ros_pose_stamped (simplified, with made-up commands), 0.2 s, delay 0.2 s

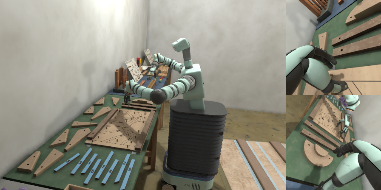R 401 -152 195, 0 0 -100, 35 94 0, 81, tips 13 -10 103, 18 89 104, 3 90 105. L 529 227 66, 1 1 -100, -59 81 0, 43, tips 12 -12 104, 18 -67 105, 3 -67 105. Base. Camera 127 1631 638, 19 -93 -32, -98 -21 4
right_pose: {position: {x: 0.4015, y: -0.1517, z: 0.1949}, orientation: {x: -0.176, y: -0.984, z: 0.000, w: 0.001}}
right_gripper: {position: 0.0806}
right_thumb: {thumb_x: 0.0127, thumb_y: -0.0104, thumb_z: 0.1033}
right_index: {index_x: 0.0178, index_y: 0.0890, index_z: 0.1043}
right_middle: {middle_x: 0.0034, middle_y: 0.0897, middle_z: 0.1053}
left_pose: {position: {x: 0.5287, y: 0.2273, z: 0.0661}, orientation: {x: -0.310, y: 0.951, z: 0.002, w: 0.004}}
left_gripper: {position: 0.0428}
left_thumb: {thumb_x: 0.0123, thumb_y: -0.0117, thumb_z: 0.1045}
left_index: {index_x: 0.0175, index_y: -0.0669, index_z: 0.1051}
left_middle: {middle_x: 0.0033, middle_y: -0.0673, middle_z: 0.1049}
base: {forward: 0.0000, left: 0.0000, turn_left: 0.000}

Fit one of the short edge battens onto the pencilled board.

right_pose: {position: {x: 0.4016, y: -0.1518, z: 0.1947}, orientation: {x: -0.176, y: -0.984, z: -0.001, w: 0.001}}
right_thumb: {thumb_x: 0.0126, thumb_y: -0.0103, thumb_z: 0.1033}
right_middle: {middle_x: 0.0034, middle_y: 0.0896, middle_z: 0.1053}
left_pose: {position: {x: 0.4876, y: 0.1199, z: 0.0651}, orientation: {x: -0.099, y: 0.995, z: 0.000, w: 0.002}}
left_gripper: {position: 0.0426}
left_thumb: {thumb_x: 0.0123, thumb_y: -0.0120, thumb_z: 0.1045}
left_index: {index_x: 0.0176, index_y: -0.0670, index_z: 0.1050}
left_middle: {middle_x: 0.0033, middle_y: -0.0673, middle_z: 0.1048}
base: {forward: -0.0001, left: 0.0000, turn_left: 0.000}
